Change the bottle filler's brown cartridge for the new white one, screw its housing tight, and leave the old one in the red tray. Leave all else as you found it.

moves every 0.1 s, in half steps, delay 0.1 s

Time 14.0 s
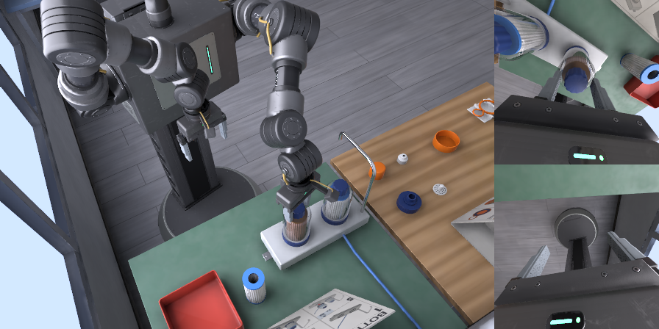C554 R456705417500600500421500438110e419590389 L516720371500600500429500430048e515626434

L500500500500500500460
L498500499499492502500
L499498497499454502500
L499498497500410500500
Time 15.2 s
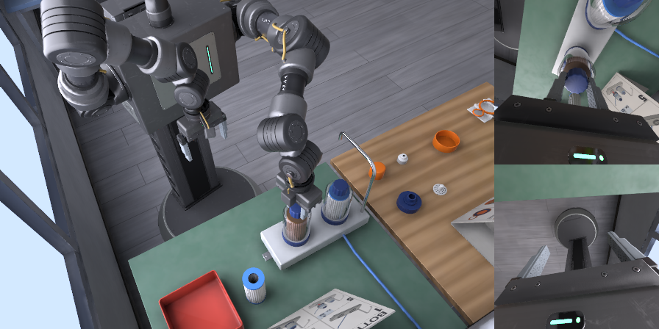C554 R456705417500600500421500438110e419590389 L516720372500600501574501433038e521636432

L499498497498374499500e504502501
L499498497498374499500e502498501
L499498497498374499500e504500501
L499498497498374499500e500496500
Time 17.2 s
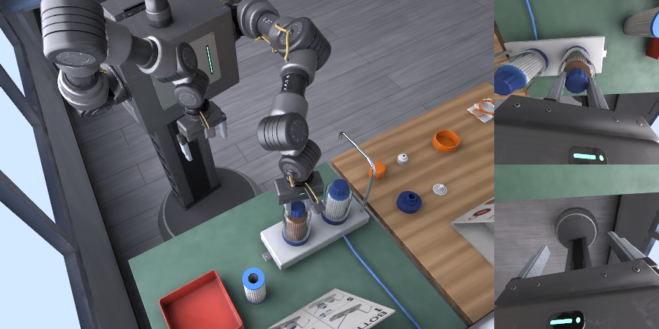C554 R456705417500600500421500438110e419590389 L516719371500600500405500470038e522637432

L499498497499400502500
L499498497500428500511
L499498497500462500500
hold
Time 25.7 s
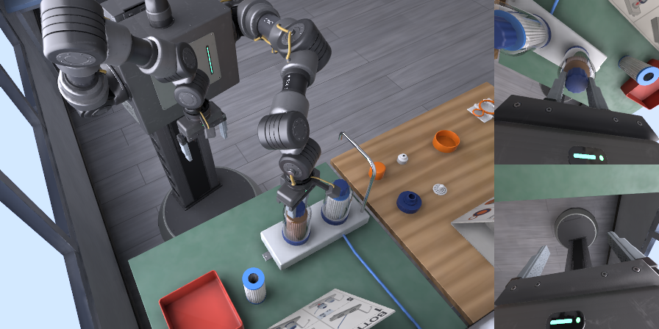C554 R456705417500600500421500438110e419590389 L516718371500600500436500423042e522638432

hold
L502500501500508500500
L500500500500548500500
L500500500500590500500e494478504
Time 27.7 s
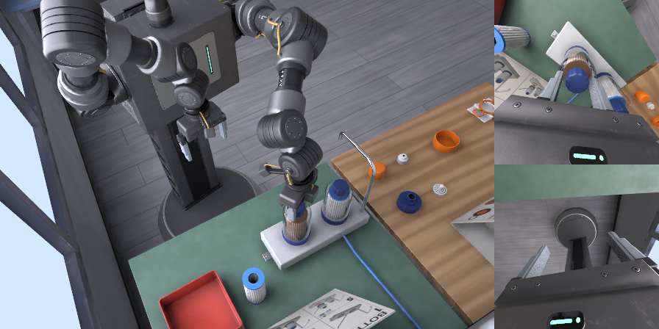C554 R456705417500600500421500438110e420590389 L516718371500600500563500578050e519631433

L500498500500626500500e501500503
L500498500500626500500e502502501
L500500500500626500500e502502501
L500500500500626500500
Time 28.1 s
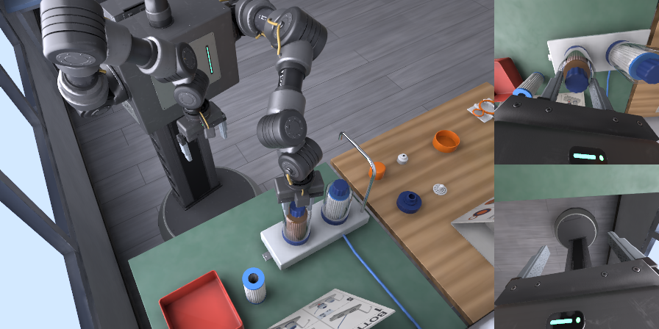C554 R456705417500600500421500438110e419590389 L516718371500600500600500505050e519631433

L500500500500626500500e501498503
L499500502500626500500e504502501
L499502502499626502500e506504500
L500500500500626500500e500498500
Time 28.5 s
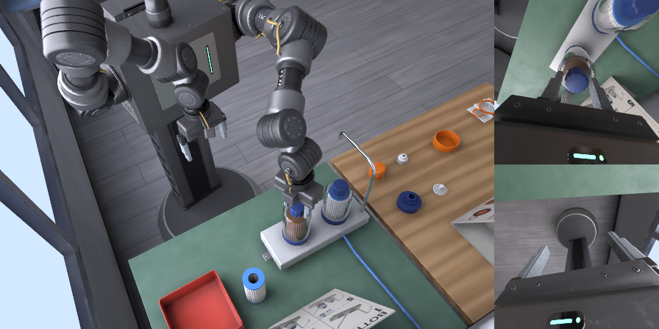C554 R456705417500600500421500438110e419590389 L516718371500600500571500430050e519631434

L500500500500626500500
L498500499500626500500
L500500500500626500500
L500498500500620500500
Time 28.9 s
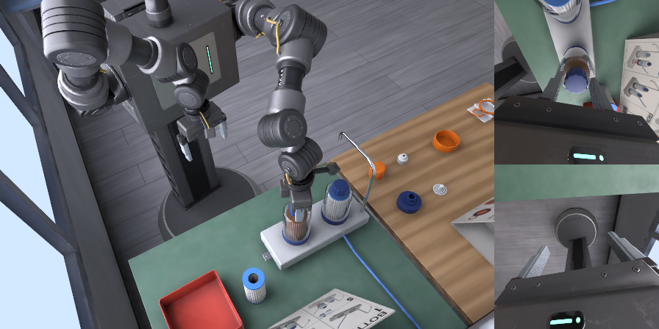C554 R456705417500600500421500438110e420590389 L516719371500600500495500400050e518629434

L499498502500600500500
L499498502500572500500
L499500502500538500500
L502500501500514500500
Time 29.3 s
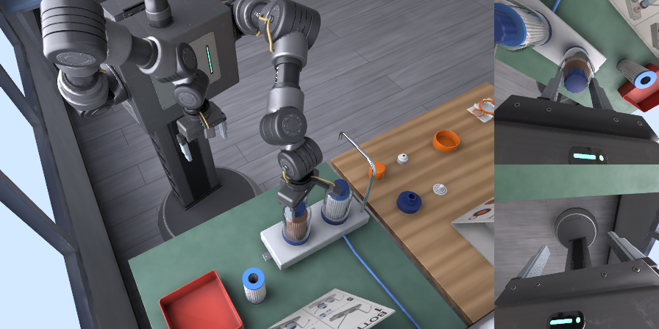C554 R456705417500600500421500438110e420590389 L516718371500600500434500425050e515625435

hold
L500500500500500500460
L500500500500500500460
L500500500500500500460
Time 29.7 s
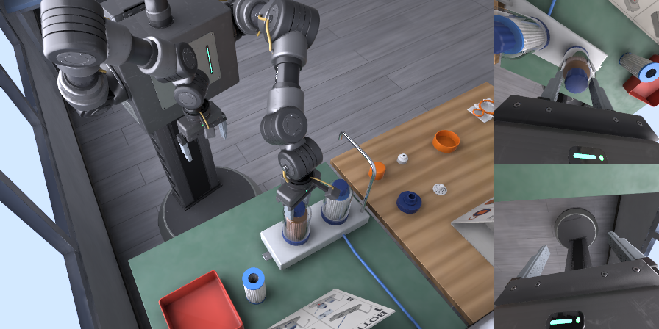C554 R456705417500600500421500438110e420590389 L516718371500600500429500430050e515624435

L500500500500500500461
hold
hold
L498498499500454500500
L499498497500406500500
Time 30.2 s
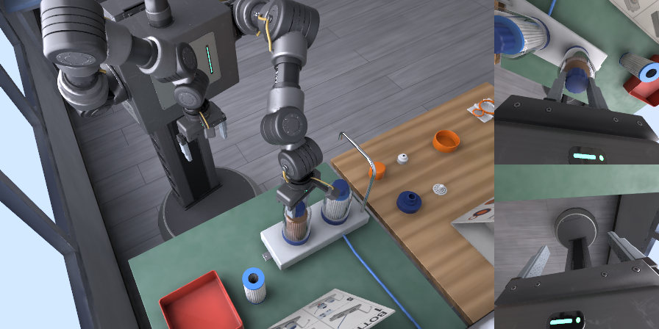C554 R456705417500600500421500438110e420590389 L516718372500600500429500430038e515624435

L499498497500376500500
L499498497500374500500e523534496
L499498497500372500500
L500498500500372500500
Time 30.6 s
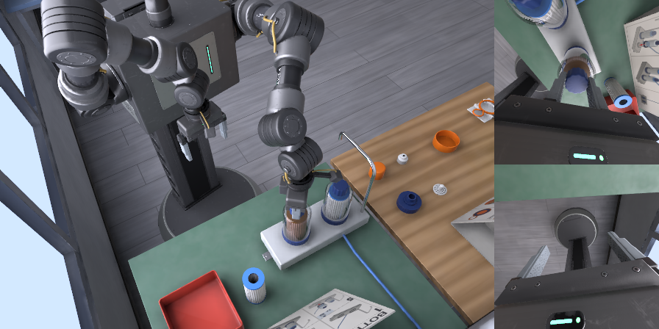C554 R456705417500600500421500438110e420590389 L516718372500600500489500401038e518628434

L500498500499372502500
L498498499499374502500
L498498499500374500500
L498498499500374500500e504510500
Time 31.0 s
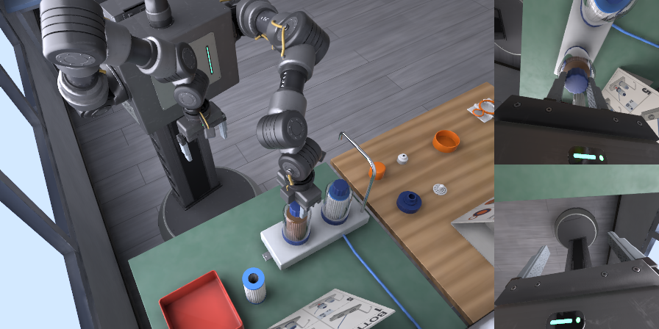C554 R456705417500600500421500438110e419590389 L516718372500600500567500426038e521634433

L498498499498374499500
L498498499498374499500e503496503
L498498499498374499500e502498501
L498498499498374499500e501494503
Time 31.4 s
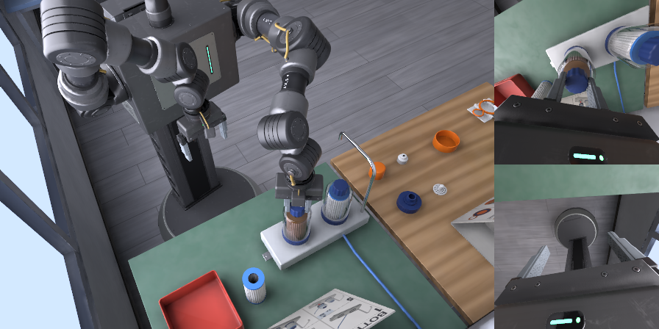C554 R456705417500600500421500438110e419590389 L516718372500600500600500500038e522637432

L498498499500374500500e500498500
L498498499500374500500e498498499
L498498499500372500500e498498499
L498498499500374500500e498500499
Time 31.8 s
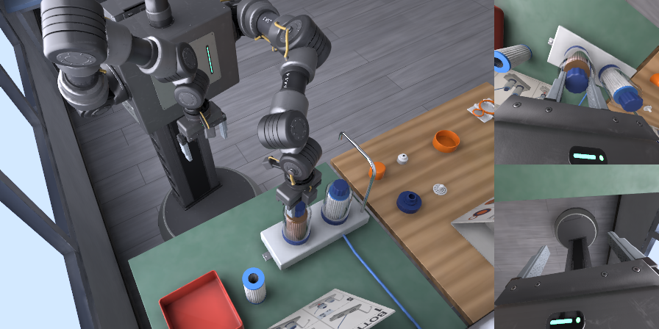C554 R456705417500600500421500438110e420590389 L516718372500600500567500574038e522636433

L498498499500372500500e499502497
L498498499500374500500e498498499
L498498499500374500500e496496499
L498498499500374500500e496496499
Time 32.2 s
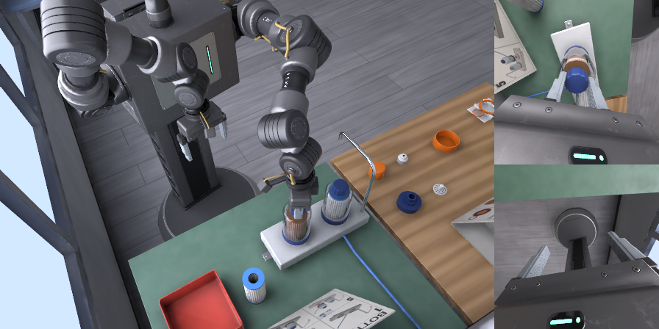C554 R456705417500600500421500438110e419590389 L516718372500600500490500599038e522636433

L498496499500374500500e498498499
L498494499500374500500e498498499
L498492499500374500500e496498499
L498490499500374500500e494496498
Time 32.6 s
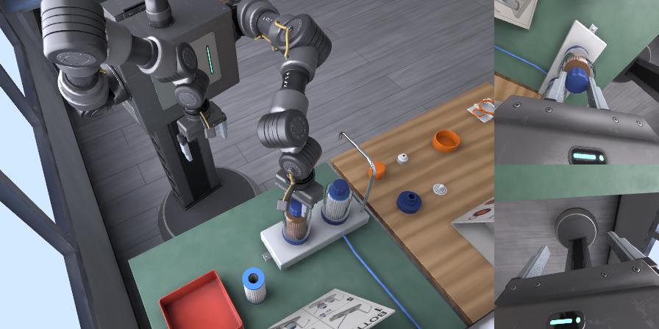C554 R456705417500600500421500438110e419590389 L516718372500600500419500559038e522636433

L498488499500374500500e494492500
L498486499500374500500e494496498
L498484499500374500500e497496501
L498484499500378500500e497502497
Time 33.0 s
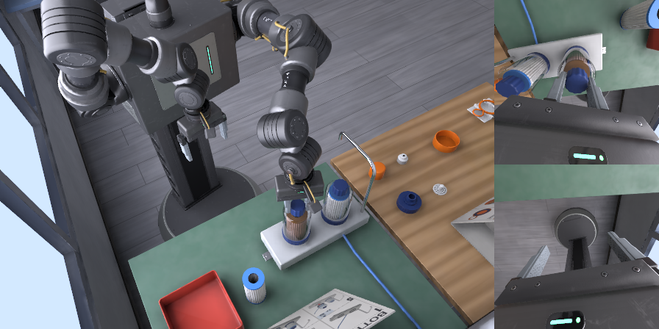C554 R456705417500600500421500438110e419590389 L516717372500600500402500480038e522635433

L498482499500400500500e498502499
L500484500500426500500
L500496500500462500500
L502500501500484500500
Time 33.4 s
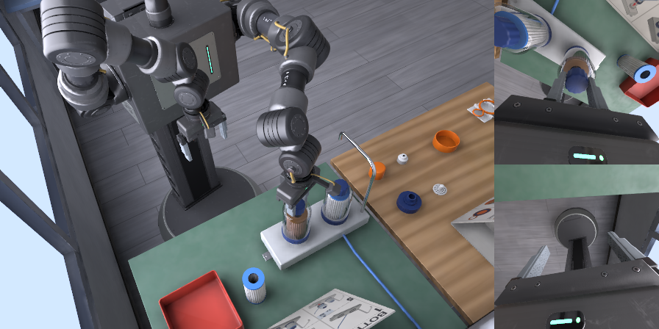C554 R456705417500600500421500438110e420590389 L516715371500600500436500423038e521636432

hold
hold
hold
L500474500
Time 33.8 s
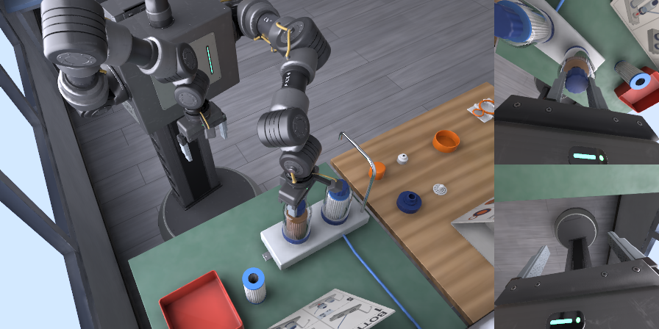C554 R456705417500600500421500438110e419590389 L516715371500600500442500419038e522637432

L500448500500504500500e482460508
L500422500500516500500e472440513
L499410502500528500500
L497406501500536500500
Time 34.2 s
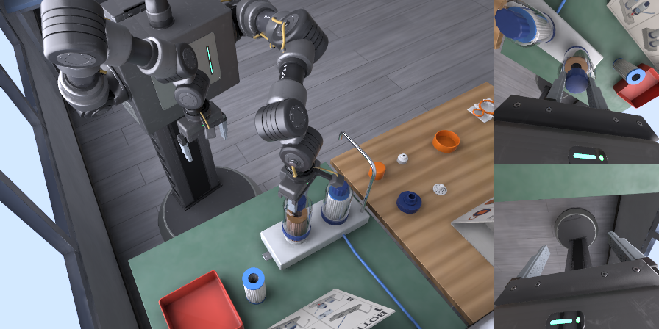C554 R456705417500600500421500438110e419591389 L516708371500600500439500421038e519631434

L498406499500540500500e450440514
L500406500500540500500e447438517
R503500497500502500470 L502406505501540498500
R520502486500512500500 L502414522500536500500
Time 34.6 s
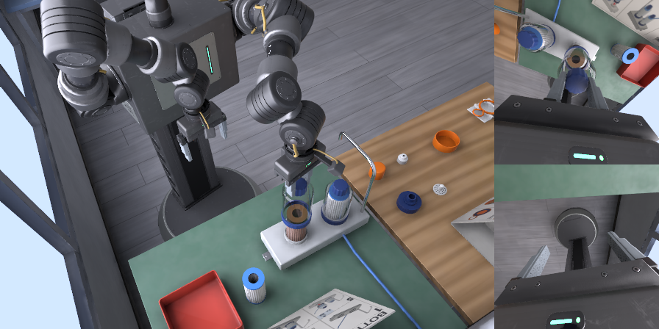C554 R456705417500600500421500438110e419590389 L516690371499600500421500439038e510619436

R541502470500522500500 L508422543500532500500
R567504450500536500500 L515434569500520500500
R584506439500544500500e529526485 L522444591
R591508433500550500500e536530488 L526450603e574430600
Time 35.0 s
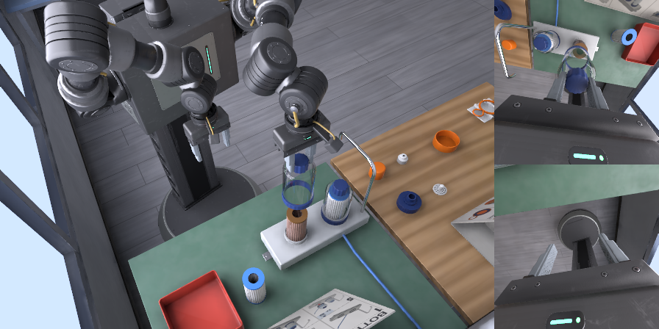C554 R463705412500600501414500449080e422593387 L517675378500600500410500456038e510608444

R593508432498550499500 L532452605e566434605
R591506431498550499500 L544454601e553444600
R589508431498550499500 L556454591e543458591
R589508431498550499500 L572456577e532470576
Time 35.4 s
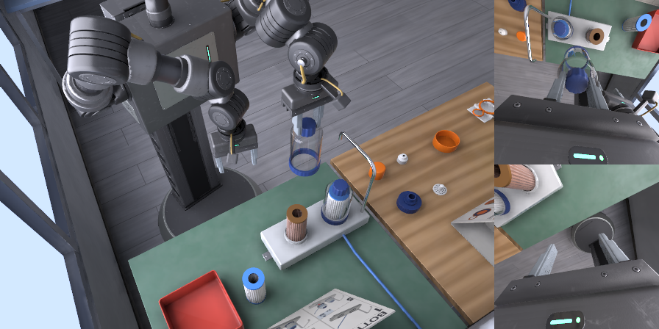C554 R480707399500600501402500479080e429599384 L523665398500600500410500457038e523595463

R592508429499550497500 L582458566e522476561
R592508429499550497500e552560487 L592458557e511482547
R591508431499550497500e557570489 L594458552e502484535
R591516433500550500500e566582494 L585462542e496488522
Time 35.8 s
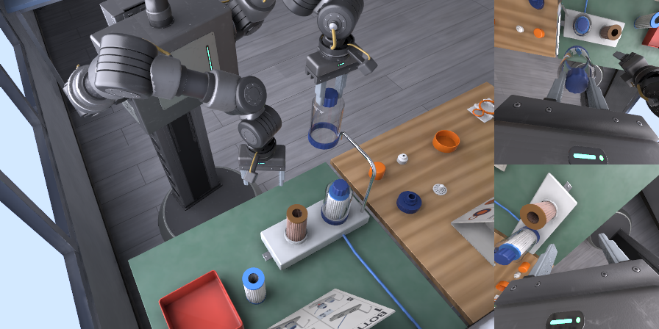C554 R497708385500600500401500512080e439608383 L538657411500600500410500457038e528590476

R585524437500548500500e568584506 L567472531e494492511
R567538452498542499500e560584505 L541482517e494496504
R544544467498534499500e544570503 Le494500500
R521532484498520499500
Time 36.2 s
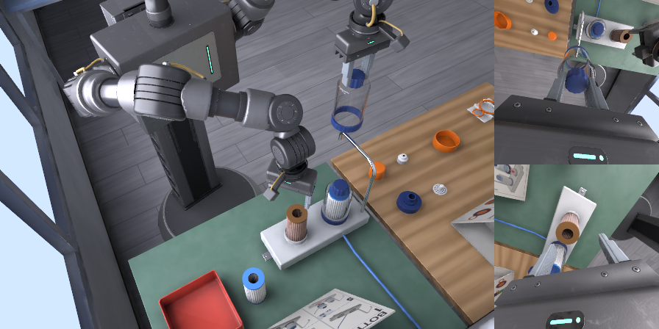C554 R513713373500600501410499543080e451624383 L552652418500600500410500457038e527588479

hold
hold
hold
hold
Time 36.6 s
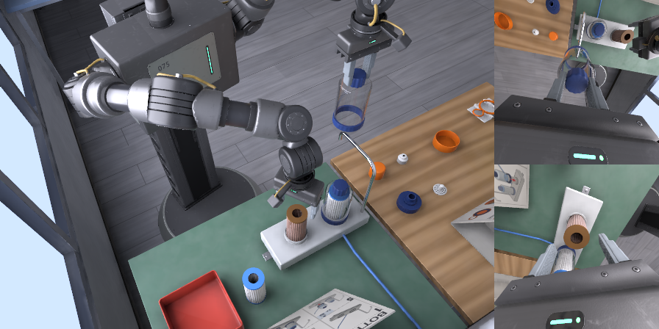C554 R516717371500600500414500551080e454629383 L552651418500600500410500457038e527588478

R502518501500500500496
R502536501
R500558500e508546484
R500566500e508554479
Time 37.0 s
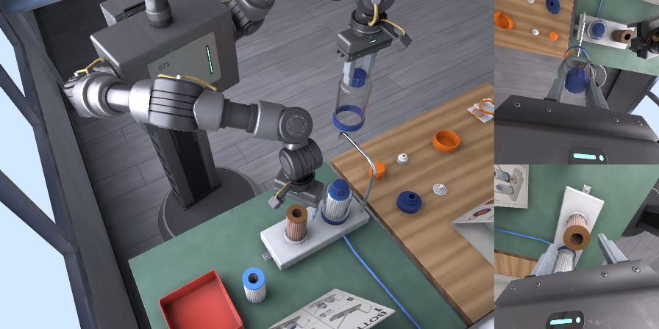C554 R516720371500600500414500551076e455631383 L552652418500600500410500457038e527588478

R500564500
R502550501
R501528503 L499500502
hold
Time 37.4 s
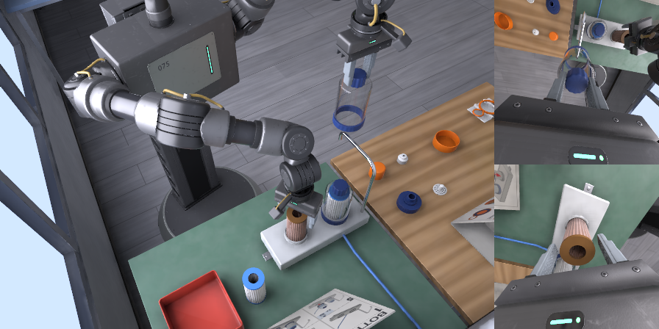C554 R516731371500600500414499551076e457640380 L552652417500600500410500457038e527588478

hold
R498498499501500498460
R498500499501500498460
R498500499500500500460
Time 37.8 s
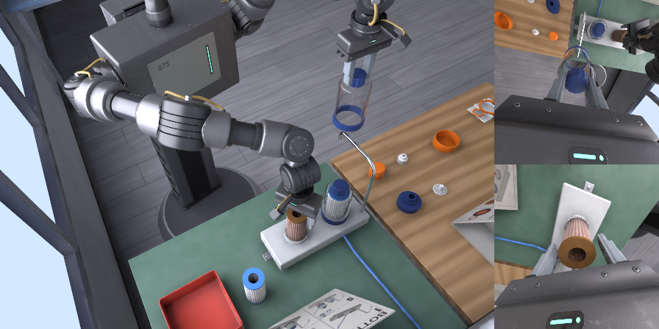C554 R516733371500600500414500551076e457641380 L552652418500600500410500457038e527588478

R500500500500500500460
R502498501500500500460
R500500500500500500490
R499494502500500500490
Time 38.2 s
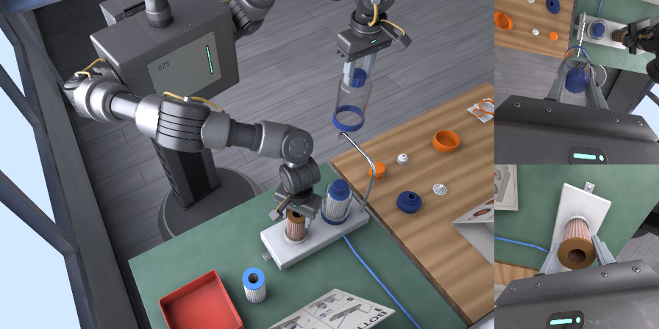C554 R516733371500600501414500551055e457641380 L552652418500600500410500457038e527588478

R499472502500500500490
R496446499
R474428490
R447428481
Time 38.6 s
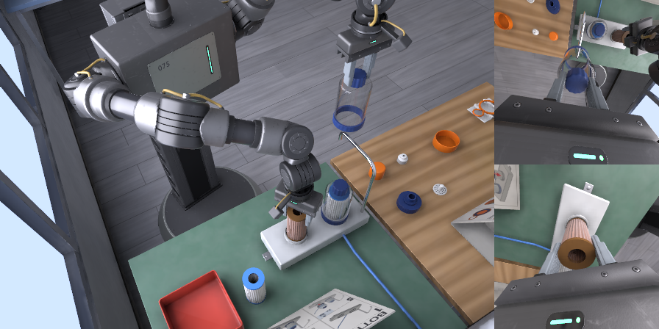C554 R516728371500600501414500551055e456638380 L552652418500600500410500457038e527588478

R416448469
R399474461
R388494457
R389500455
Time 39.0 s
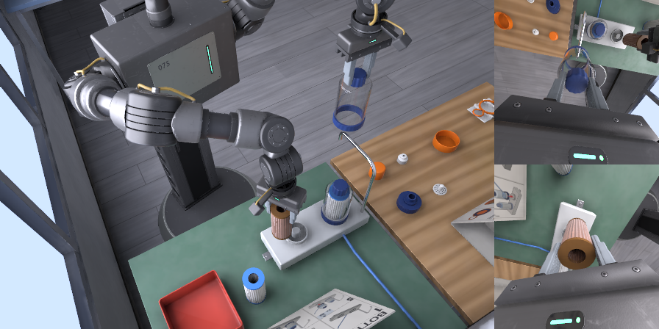C554 R503718366501600500414500551055e443628371 L552652418500600500410500457038e527588478

R390502451
R397502445
R402504436
R410504426
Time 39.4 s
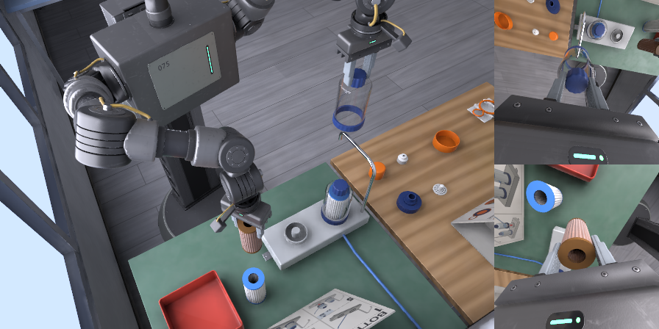C554 R482719357500600500414500551055e424625359 L552652418500600500410500457038e527588478

R416504416e422514463
R426502411e431520468
R433504405e443518475
R437504400
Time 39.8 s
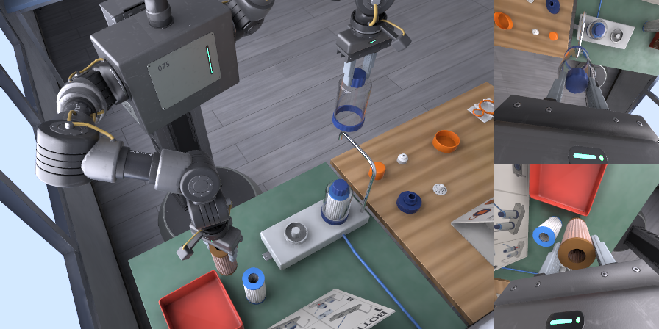C554 R466720342500600501414500551055e409627352 L552652418500600500410500457038e527588478

R440510401e465522481
R445518405e470538478
R457534427e482540480
R469542450
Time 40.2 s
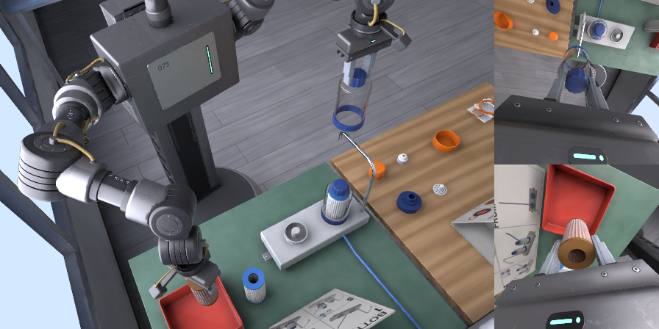C554 R455722323500600501414500551055e401631348 L552652418500600500410500457038e527588478

R485532477
hold
R502500501
hold
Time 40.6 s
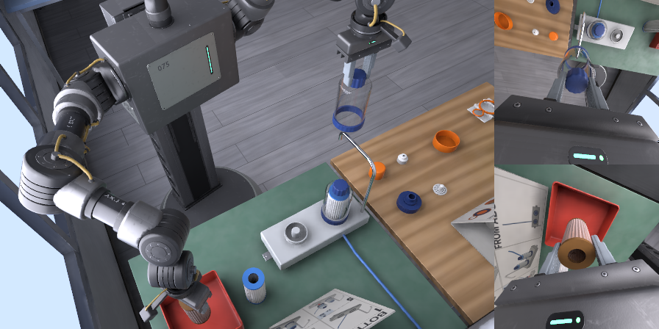C554 R450728316500600501414500551055e400636346 L552652417500600500410500457038e527588478

hold
R500520500
R500544500
R499564502
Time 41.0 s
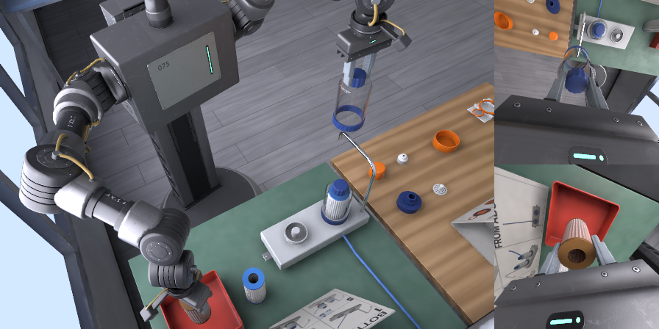C554 R451729316500600500414500551055e400637346 L552652418500600500410500457038e527588478

R499568502
R499556502
R500536500
R500518500
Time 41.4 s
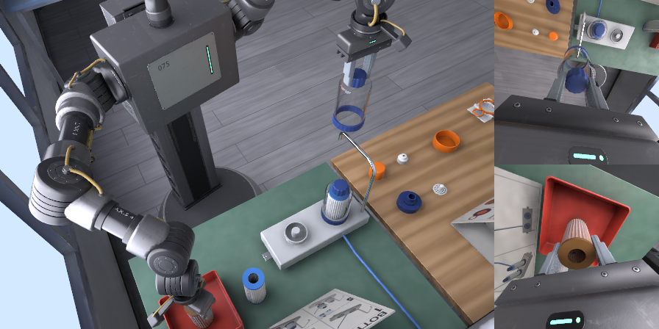C554 R451741316500600501414500551055e402644344 L552652418500600500410500457038e527588478

R499508502500500500525
hold
hold
hold
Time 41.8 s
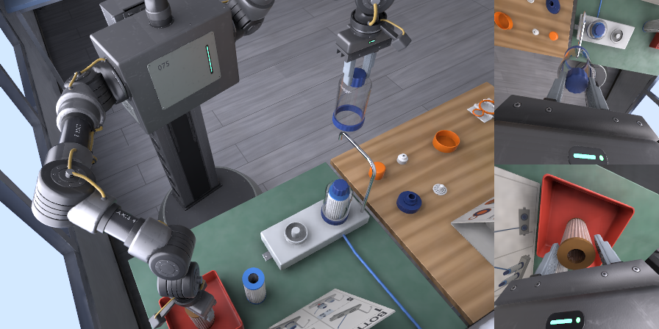C554 R451743316500600500414500551072e402646344 L552652418500600500410500457038e527588478

R500500500
hold
hold
R500474500
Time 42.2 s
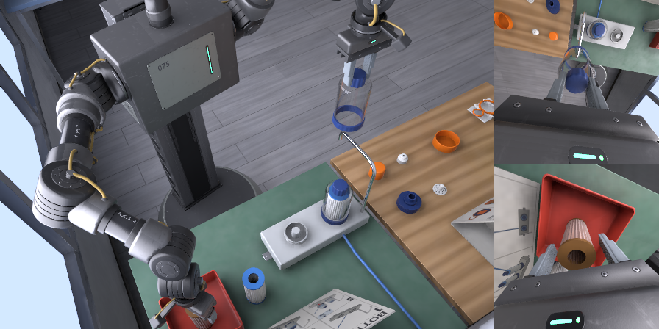C554 R451744316500600501414500551080e402646344 L552652418500600500410500457038e527588478

R502450501
R513422505
R527416514
R556426527
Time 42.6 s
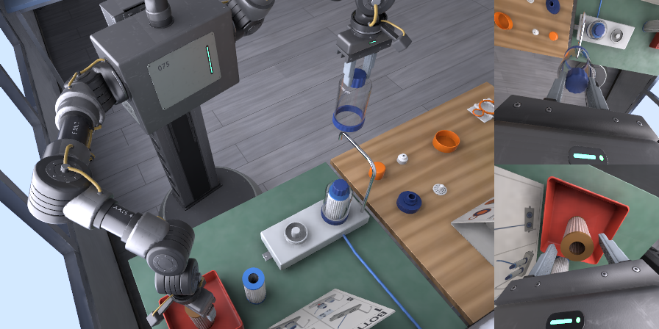C554 R451736316500600501414500551080e402641345 L552652418500600500410500457038e527588478

R579450540
R594470545500500500500
R601480545
R599492545
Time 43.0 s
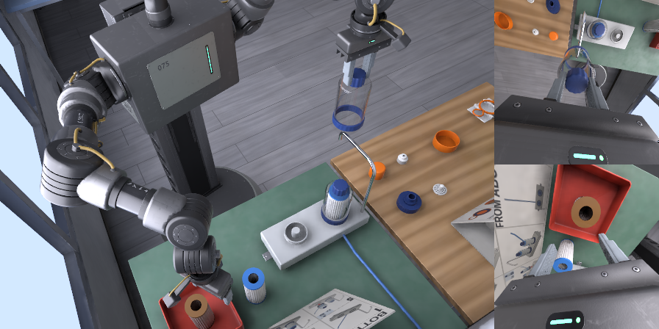C554 R465725323500600500414500551080e411635349 L552652418500600500410500457038e527588478

R594502545
R574520538
R549532524
R522528510
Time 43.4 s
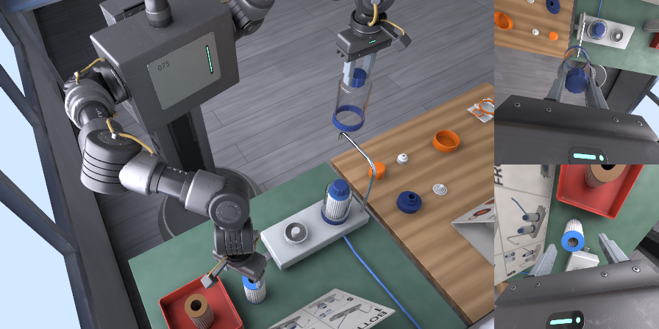C554 R482725331500600500414500551080e427637355 L552652418500600500410500457038e527588478

hold
hold
hold
hold
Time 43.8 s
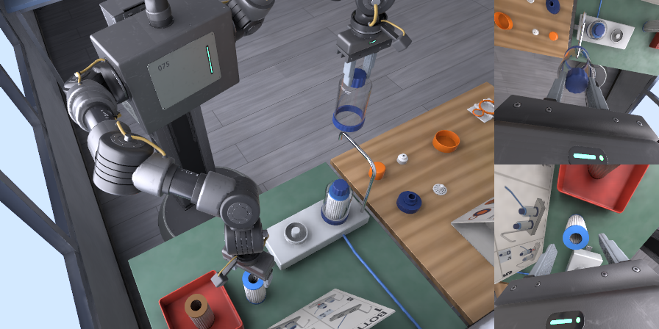C554 R485728332500600500414500551080e430640356 L552652418500600500410500457038e527588478

hold
R502516501500500500496
R504534501
R504558501
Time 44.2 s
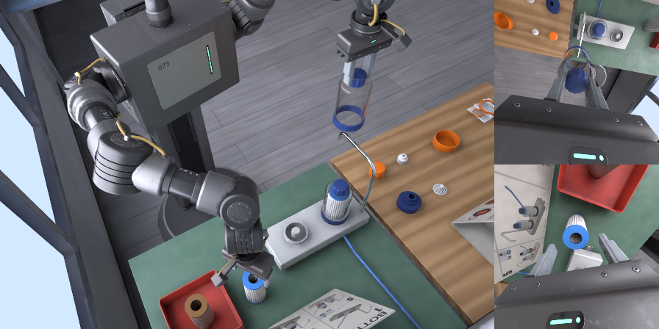C554 R485729332500600500414500551080e430640356 L552652418500600500410500457038e527588478

R502566501
R502564501
R500548500
R500526500
